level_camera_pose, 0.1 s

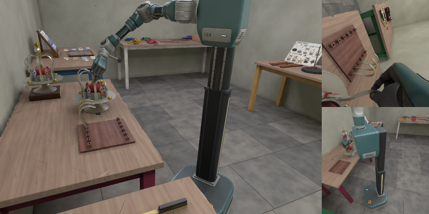R -365 357 1180, -51 82 -27, 38 -7 -92, 0, tips 14 45 123, 16 57 125, 6 45 64, -10 43 57, -22 41 51. Base. Camera 1308, 1 40 92, 100 -3 0
R409589545449582473538493408000t500500500i500500500m500500500r500500500l500500500 B500500500

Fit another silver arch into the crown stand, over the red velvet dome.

R409592546449582474538493408000t508538476i510458471m500500499
